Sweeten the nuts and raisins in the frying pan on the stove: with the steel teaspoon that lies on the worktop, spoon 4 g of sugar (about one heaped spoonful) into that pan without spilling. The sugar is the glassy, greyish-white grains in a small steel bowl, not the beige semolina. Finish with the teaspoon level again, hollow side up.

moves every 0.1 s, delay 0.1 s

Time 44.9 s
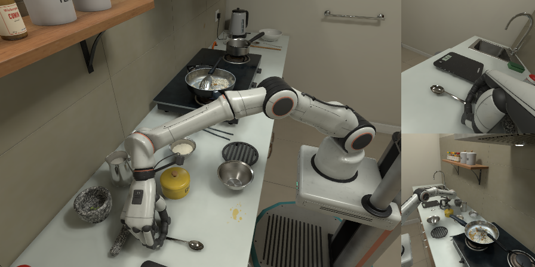C539 R469676349530595491470500405000t524556654i527574657m509562602r486557591l470555582e553590408

hold
hold
hold
hold
R502497500
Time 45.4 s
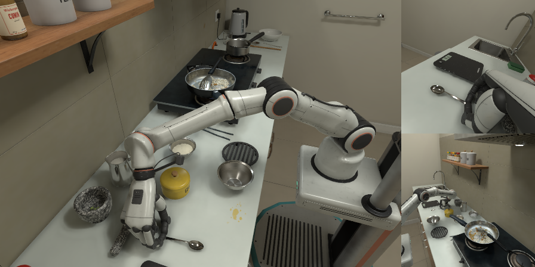C539 R469676349530595491470500405000t524556654i527574657m509562602r486557591l470555582e553590408

R502493500
R501488501
R501482501
R501473501t500496500i500505500m500500501
R500465500t499487501i498515500m500500502r500500501l501500502
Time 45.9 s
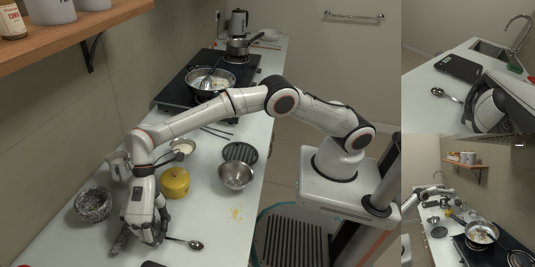C539 R470671349530595491470500405000t524556654i527574657m509562602r486557591l470555582e555587409

R500458500t499481501i497520500m500500503r500500502
R501457500t500484501i497517500l500500502
R501459501t500491500
R501466501t500497499
R501476501
